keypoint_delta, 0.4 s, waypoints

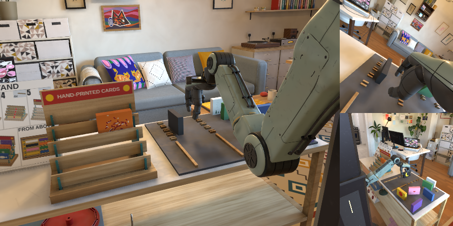R 73 357 969, -11 99 12, -30 -15 94, 26, tips 20 24 149, 20 85 150, 8 53 89, -13 49 80. Base. Camera 469, -1 35 94, 100 4 0

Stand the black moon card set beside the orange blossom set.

R493491508503500521476496494t500504500i500500500m500500501r500500500 B500500500
